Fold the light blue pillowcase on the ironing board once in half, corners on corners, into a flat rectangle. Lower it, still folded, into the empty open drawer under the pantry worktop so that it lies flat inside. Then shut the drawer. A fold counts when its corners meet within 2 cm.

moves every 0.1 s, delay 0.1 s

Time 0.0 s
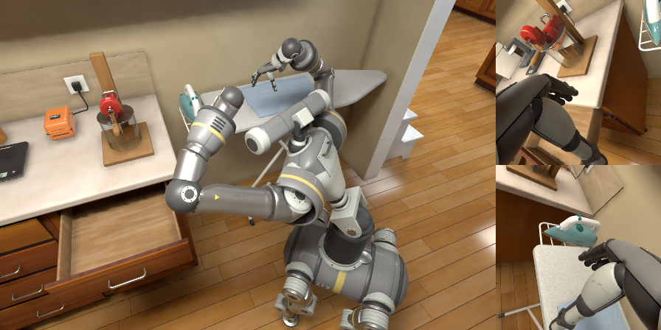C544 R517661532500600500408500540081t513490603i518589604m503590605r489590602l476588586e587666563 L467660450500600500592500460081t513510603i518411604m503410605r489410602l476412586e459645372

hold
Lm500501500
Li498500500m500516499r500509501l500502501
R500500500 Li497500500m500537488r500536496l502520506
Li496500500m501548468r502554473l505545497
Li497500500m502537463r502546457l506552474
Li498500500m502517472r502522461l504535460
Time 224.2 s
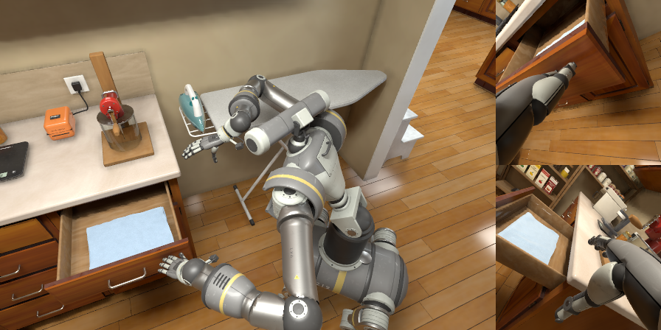C544 R460692453475597495405474481081t513502604i522616587m504623591r486617587l469601574e510664538 L445739364500600500578500438024t547413562i521381584m504372586r485378582l466397571e528677310

L484501542i502501500
L482500546i503501500
L481499549i503498498
L481500551i503496495
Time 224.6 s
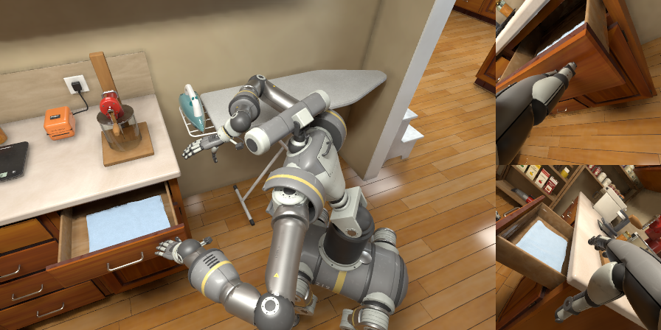C544 R460692453475597495405474481081t513502604i522616587m504623591r486617587l469601574e510664538 L439740381499600501578501438022t547413562i521383585m503373587r485378582l466397571e511678312

L481500550m502498498
L481499549i504495493m501499500
L482498548m501499500
L483498547i503495494m501499499e458502529
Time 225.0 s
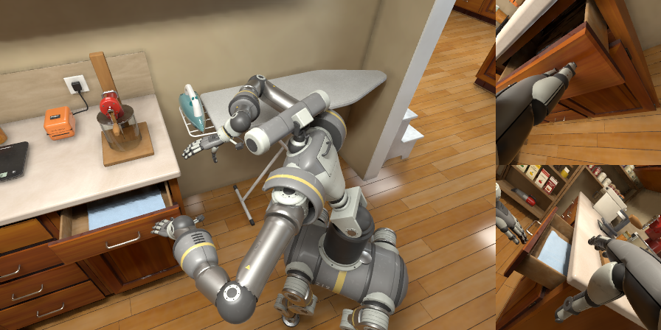C544 R460692453475597495405474481081t513502604i522616587m504623591r486617587l469601574e510664538 L430740402500600500578500438023t547413562i522382583m503372586r485378582l466397571e490682321

L484498542i503495494m501499498
L486498536m500500499
L489499529i503496495m499500500
L490499524m499501500
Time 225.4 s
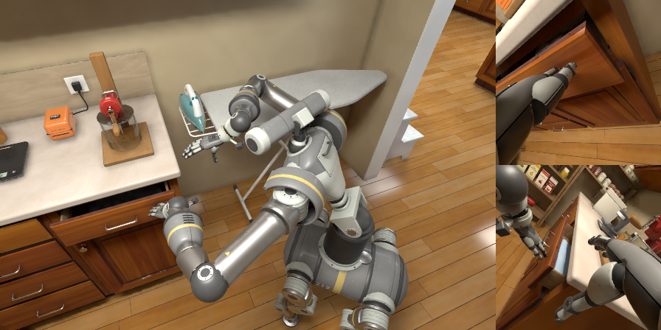C544 R460692453474597495405474481081t513502604i522616587m504623591r486617587l469601574e511664538 L424740420500600500578500438024t547413562i522380581m504373588r485378582l466397571e474683333

L492499519i503496496
L494499516
L495499512i502498497m500496495
L496499510i502497496
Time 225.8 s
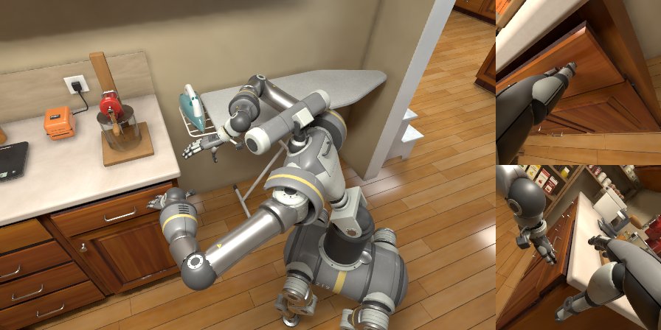C544 R460692453475597495405474481081t513502604i522616587m504623591r486617587l469601574e511664538 L420740429500600500578500438023t547413562i523378580m503376591r485378582l466397571e466684342

L497499508
L498500507i502498498
Li502498497m500501500
L499500502i502497496m500497497
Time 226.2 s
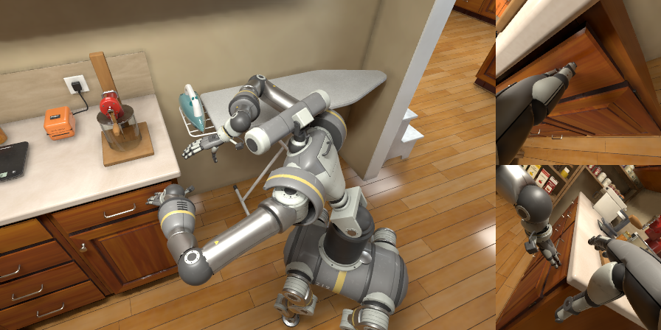C544 R460692453475597495405474481081t513502604i522616587m504623591r486617587l469601574e511664538 L419739432500600500578501438024t547413562i523379581m503374589r485378582l466397571e465684344

Li502497496
Li502498497
L500501500i502497496m500500499
L503500492i502496494m500500499
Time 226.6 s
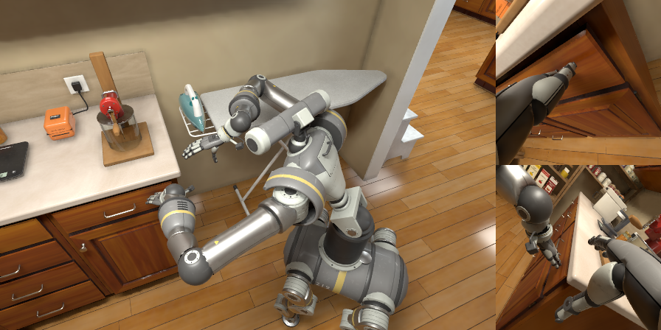C544 R460692453475597495405474481081t513502604i522616587m504623591r486617587l469601574e511664538 L419739432499600501578501438024t547413562i522380582m503372587r485378582l466397571e465684344

L507499482i502497495
L511496471i500501500m500501500
L514493465i499503503m500497496
L514487464i498502504
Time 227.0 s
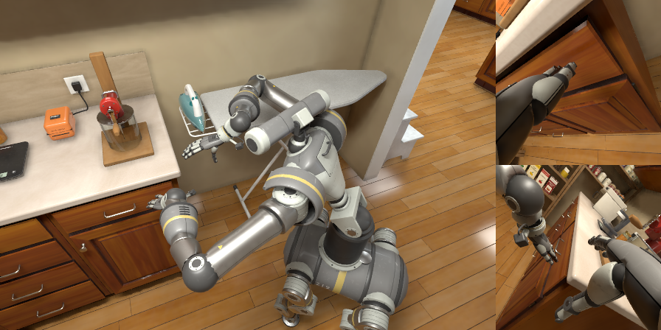C544 R460692453475597495405474481081t513502604i522616587m504623591r486617587l469601574e511664538 L422738425499600500578501437024t547413562i524377577m503375590r485378582l466397571e470684337

L513480466
L511474470
L509472476
L506476483i500499499
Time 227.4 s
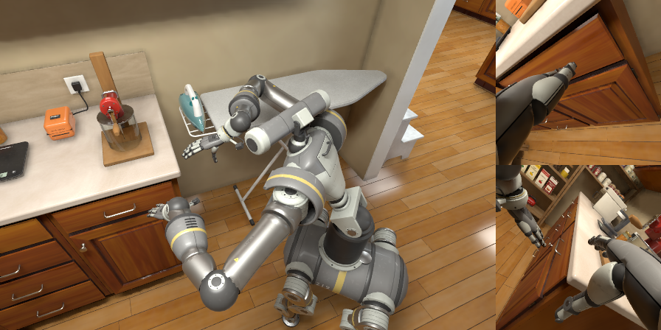C544 R460692453475597495405474481081t513502604i522616587m504623591r486617587l469601574e511664538 L427730410499600500578501437024t547413562i522379581m503374589r485378582l466397571e483681325

L504482489
L502489494
hold
Lm500501500
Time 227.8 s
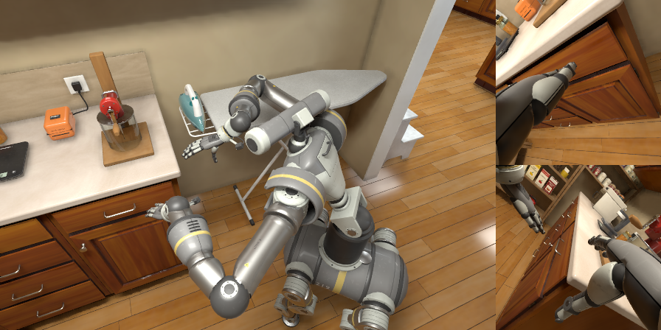C544 R460692453475597495405474481081t513502604i522616587m504623591r486617587l469601574e511664538 L429722404499600500578501437024t547413562i522378580m503374589r485378582l466397571e488679322

Lm500497496
hold
hold
hold
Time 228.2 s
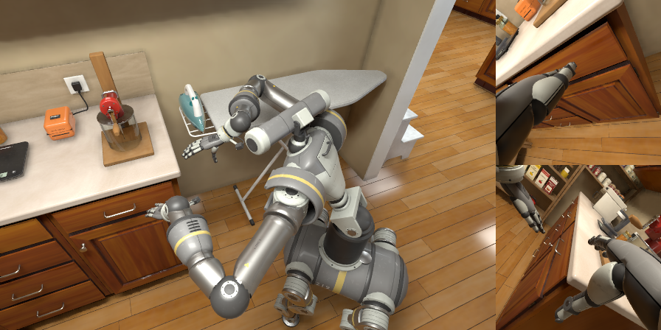C544 R460692453475597495405474481081t513502604i522616587m504623591r486617587l469601574e511664538 L429722404499600500578501437024t547413562i522378580m503374589r485378582l466397571e488679322

hold
Lm500501500
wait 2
Lm500495494
hold
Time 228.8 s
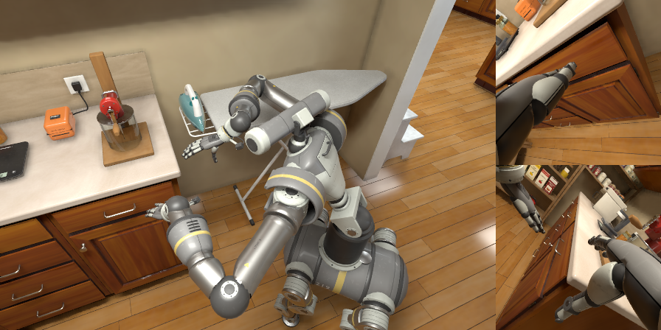C544 R460692453475597495405474481081t513502604i522616587m504623591r486617587l469601574e510664538 L429722404500600500578501437023t547413562i522378580m503377592r485378582l466397571e488679322

hold
hold
hold
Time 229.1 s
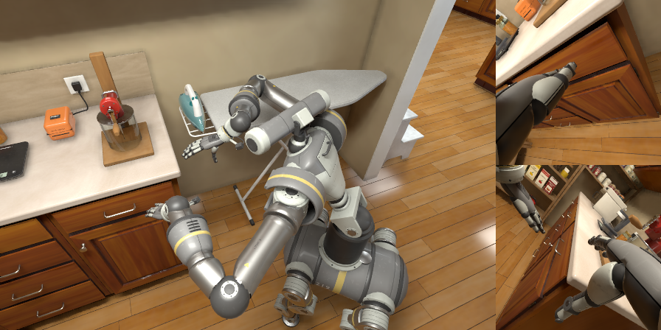C544 R460692453475597495405474481081t513502604i522616587m504623591r486617587l469601574e510664538 L429722404500600500578501437024t547413562i522378580m503374589r485378582l466397571e488679322

Lm500501500
Lm500498497
Lm500497496
hold
hold
hold
hold
Lm500501500
Lm500497497
hold
hold
Lm500500499
Lm500500499
hold
Lm500501500
Lm500497496
hold
hold
hold
hold
hold
hold
hold
hold
hold
hold
Lm500501500
Lm500497496
hold
hold
hold
hold
Lm500501500
hold
hold
Lm500495494
hold
hold
hold
hold
Lm500501500
Lm500498497
Lm500497496
hold
hold
hold
hold
Lm500501500
Lm500497497
hold
hold
Lm500500499
Lm500500499
hold
Lm500501500
Lm500497496
hold
hold
hold
hold
hold
hold
hold
hold
hold
Lm500501500
Lm500497496
hold
hold
hold
hold
Lm500501500
Lm500498497
Lm500501500
Lm500496495
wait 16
Lm500501500
Lm500497496
hold
hold
hold
hold
Lm500501500
hold
hold
Lm500495494
hold
hold
hold
hold
Lm500501500
Lm500498497
Lm500497496
hold
hold
hold
Lm500501500
Lm500497497
hold
hold
Lm500500499
Lm500500499
hold
Lm500501500
Lm500497496
hold
hold
hold
hold
hold
hold
hold
hold
hold
Lm500501500
Lm500497496
hold
hold
hold
hold
Lm500501500
Lm500498497
Lm500501500
done
